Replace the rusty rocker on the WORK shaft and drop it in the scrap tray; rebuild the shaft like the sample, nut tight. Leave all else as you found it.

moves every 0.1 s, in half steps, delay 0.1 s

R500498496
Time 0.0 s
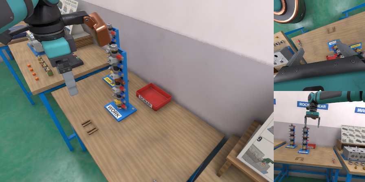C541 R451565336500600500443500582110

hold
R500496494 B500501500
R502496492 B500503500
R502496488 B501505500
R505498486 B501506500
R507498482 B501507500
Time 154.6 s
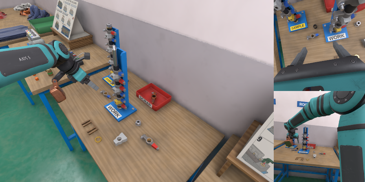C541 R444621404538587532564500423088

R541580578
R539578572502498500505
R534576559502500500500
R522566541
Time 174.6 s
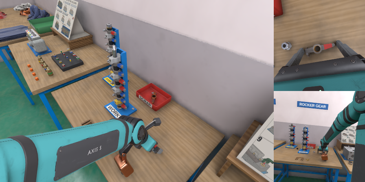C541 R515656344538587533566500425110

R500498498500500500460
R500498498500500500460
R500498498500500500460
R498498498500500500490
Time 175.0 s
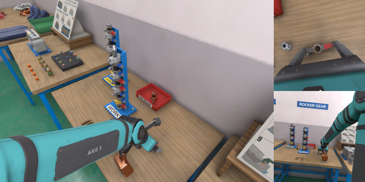C541 R515656344537587533566500425097

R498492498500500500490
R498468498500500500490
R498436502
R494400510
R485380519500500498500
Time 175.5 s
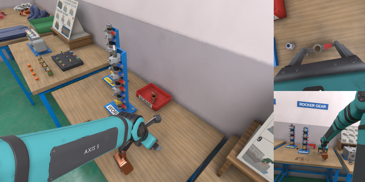C541 R515647344537587533566500425098

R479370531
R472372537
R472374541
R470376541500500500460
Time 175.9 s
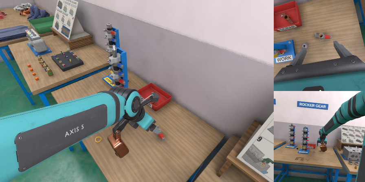C541 R511627350538587532566499424087

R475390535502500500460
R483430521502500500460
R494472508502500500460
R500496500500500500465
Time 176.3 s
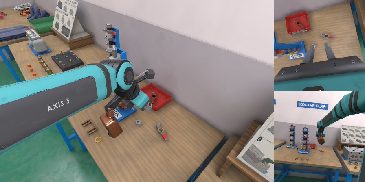C541 R507610356538587532565500424014

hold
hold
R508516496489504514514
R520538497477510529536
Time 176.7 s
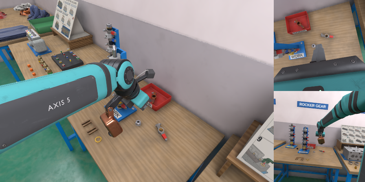C541 R507610356538587532565500424000

R534562497464514547500
R540576498456518558534
R542580496453520566500
R544580496453520570525
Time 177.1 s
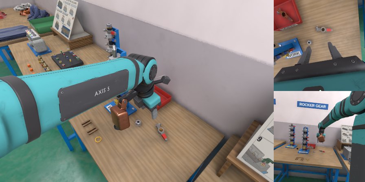C541 R513621355512599509558500419059

R544578498455520572500
R542574498457520574524
R542574500459520576500
R540572500463520573507
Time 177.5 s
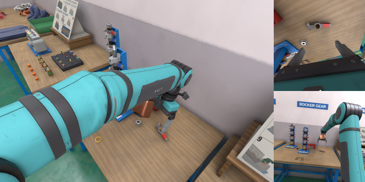C541 R522637355462590480546500411104

R532574501474514557500
R520572501482510537500
R508564498
R502554496496502508500
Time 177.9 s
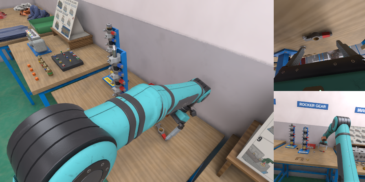C541 R526648356438574473539500408110

R500536498500500502500
R500522498
hold
hold
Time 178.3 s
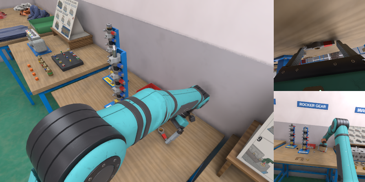C541 R527655356437572473539500408110

hold
R500500498
R500502498500500500460
R500502498500500500460
R500500498500500500460
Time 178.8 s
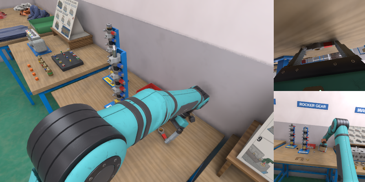C541 R527656356437572473539500408098

R500500498500500500490
R500498498500502498490
R500494498504502492490
R498488496507504484500
R494482494511506470500
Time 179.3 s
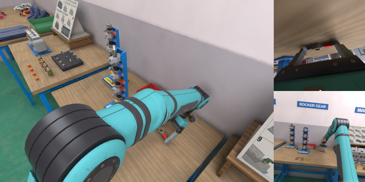C541 R527656356438574475538500408097

R492478494518510457500
R492482492522512439500
R492490490525514427500
R490496490525516419500
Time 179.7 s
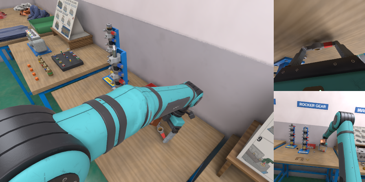C541 R526653355461591486532500405097

R490496488526516413500
R490494488524516413500
R490494488521514417500
R492500490517512427500
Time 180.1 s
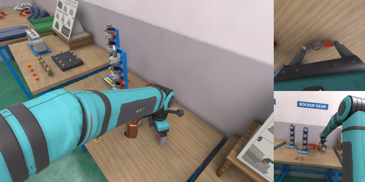C541 R524654353513599502522499402097

R492508492512510438500
R494512494510508454500
R494510498507506468500
R496506498
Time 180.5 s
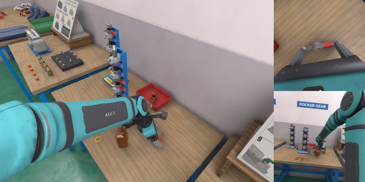C541 R523656352549587508515500401097

R498504498500502494514
hold
R498502498500500500500
hold
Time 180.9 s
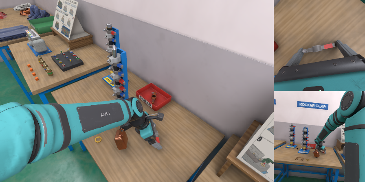C541 R523656352552585507514500401109

hold
hold
R500498498500500502500
R500498498500498508500
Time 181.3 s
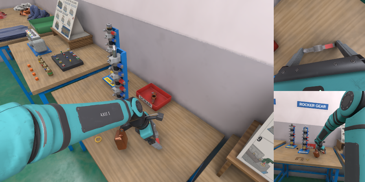C541 R523656352552585508514500401110

R498496496497498518500
R498496496495498536500
R498494496492500554500
R496496498489500574500
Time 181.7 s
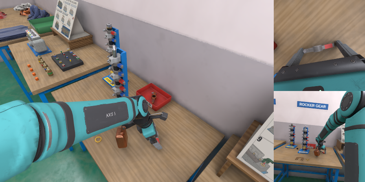C541 R522656351539592506515500401110

R492496498486500588500
R490498500486500598500
R492496500486500604500
R492494500486500604500
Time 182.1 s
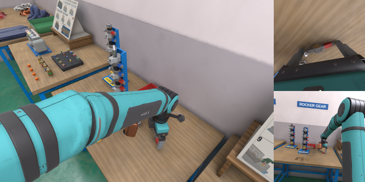C541 R521656351486599497515500401110

R494494498486500600500
R494496496486500588500
R496498496487500574500
R496498498490500554500
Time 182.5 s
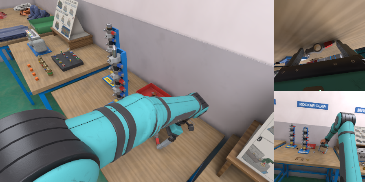C541 R520656351434574490515500401110

R496500498494500538500
R496498498497500520500
hold
hold
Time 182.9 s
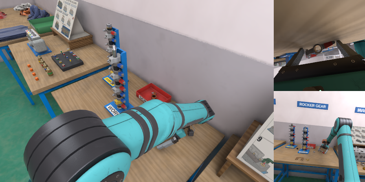C541 R520656351419558487515500401110

hold
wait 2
R500498498500500500460
R500498498500500500460
R498498498500500500460
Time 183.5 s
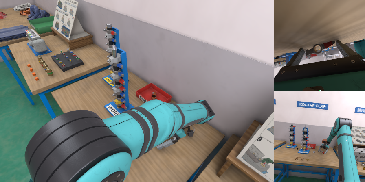C541 R520656351419558487515500401098

R498498498500500500490
R498498498500500498490
R500494498502498492490
R500488498503498482500
R500484498507496464500
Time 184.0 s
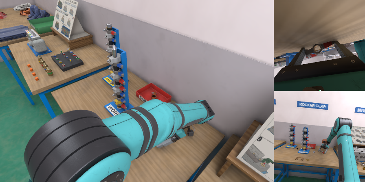C541 R520656351420559487515500401097

R500482498510496446500
R502486498513494426500
R506492498515492415500
R508496500520490405500
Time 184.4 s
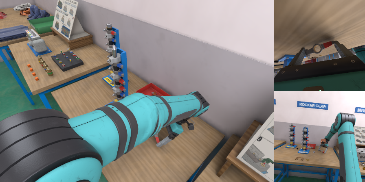C541 R520654351441580489518500402097

R510496500524490399500
R508494500524490399500
R508494498524492405500
R506498500523492417500
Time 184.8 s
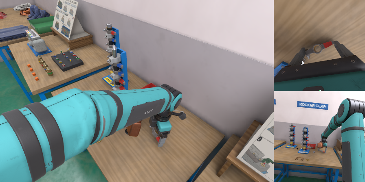C541 R522654351498600499524499403097

R504504500521492429500
R500508502516494449500
R498508502511496466500
R500506500507498482500
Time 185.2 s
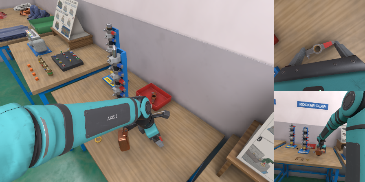C541 R523655352543590512528499404097

R500504498502498492514
hold
hold
hold
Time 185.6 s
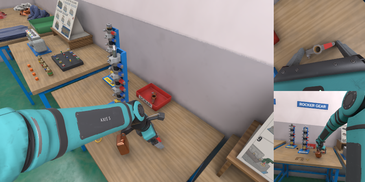C541 R523656352549586515529500404110

hold
hold
R498496496500492502500
R498496496500486504460
R498496496500488504460
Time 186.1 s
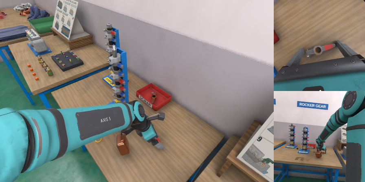C541 R523656352548586516532500405106

R500498498500494502460
R500498498500498500490
R500496498500500500490
R498488498500500500490
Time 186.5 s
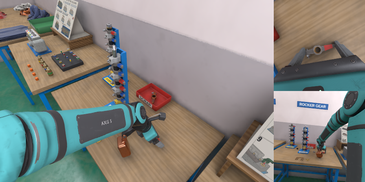C541 R523656351547587518536500407097

R498476498
R498454498
R498434500
R490408508500498500500
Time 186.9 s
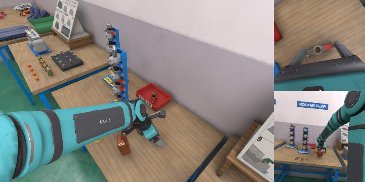C541 R523650352546587518536500407097

R479388517500494500500
R471376527502490500500
R467374533502490500500
R467374533502490500500
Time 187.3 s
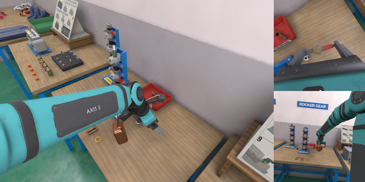C541 R519632355546587520540500408097

R465374535500490500500
R465372533500490498500
R465374533500490500500
R465374535502490500500
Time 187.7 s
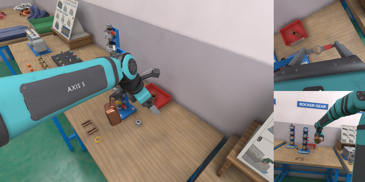C541 R512609362545587522545500411097

R465374535502488500500
R465374533502488498500
R465374533500490498500
R465374533500490500500
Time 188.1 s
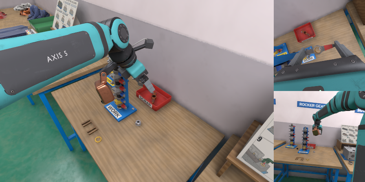C541 R506587368543587526551500414097

R462376537500490500500
R454384544502488500500
R444396556502488500500
R431420571502488500500
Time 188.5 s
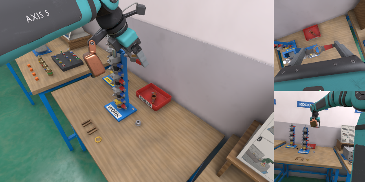C541 R498565376541587528557500418097

R423444581500488500500
R419472583500488500500
R425496577502490500500
R446518552502494500500
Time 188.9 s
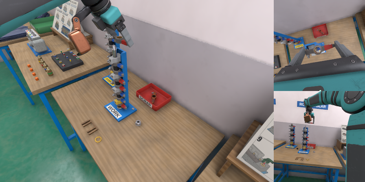C541 R483557392539587531563499423097

R471530527502496500500
R490524506
hold
hold
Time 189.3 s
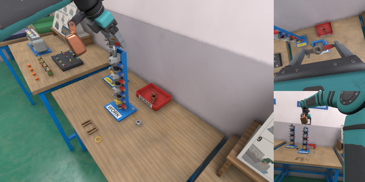C541 R479561396538587532565500424097

hold
R500508496500504500500
R500522496500506500500
R500534496
R500538498
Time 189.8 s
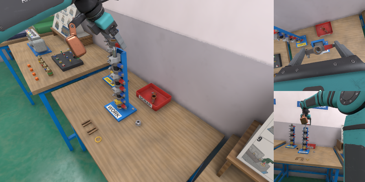C541 R479563396539587531563500423097

R500544496
R498546496
R498538496
R498524496
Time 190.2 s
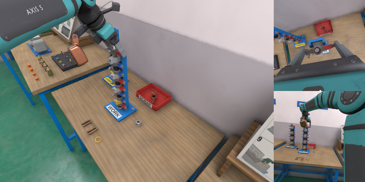C541 R479572396539587531563500422097

hold
hold
hold
R500500498500500500514
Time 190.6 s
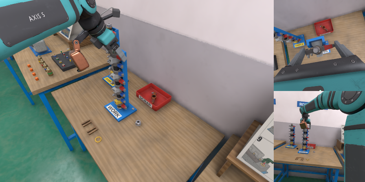C541 R479575396539587531563500422097

hold
hold
hold
R494494494
R479484479
